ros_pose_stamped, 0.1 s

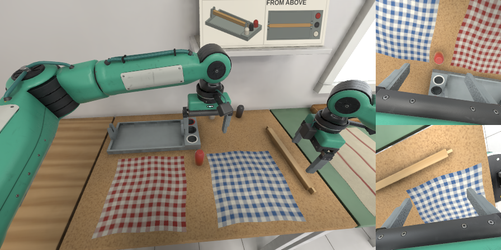R 424 -405 153, 1 2 -100, -98 22 0, 110. L 493 -93 218, 0 0 -100, 0 100 0, 110. Base. Head -5 42. Camera 138 -9 561, 74 -6 -67, -8 -100 0
right_pose: {position: {x: 0.4237, y: -0.4045, z: 0.1530}, orientation: {x: -0.625, y: 0.780, z: 0.006, w: 0.008}}
right_gripper: {position: 0.1100}
left_pose: {position: {x: 0.4929, y: -0.0928, z: 0.2176}, orientation: {x: 0.000, y: -1.000, z: -0.001, w: 0.001}}
left_gripper: {position: 0.1100}
base: {forward: 0.0000, left: 0.0000, turn_left: 0.000}
head: {pan: -0.079, tilt: 0.729}

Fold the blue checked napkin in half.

right_pose: {position: {x: 0.4212, y: -0.3971, z: 0.1498}, orientation: {x: -0.652, y: 0.758, z: 0.001, w: 0.008}}
left_pose: {position: {x: 0.4928, y: -0.0928, z: 0.2178}, orientation: {x: 0.000, y: -1.000, z: -0.001, w: 0.000}}
base: {forward: 0.0000, left: -0.0001, turn_left: 0.000}
head: {pan: -0.082, tilt: 0.729}
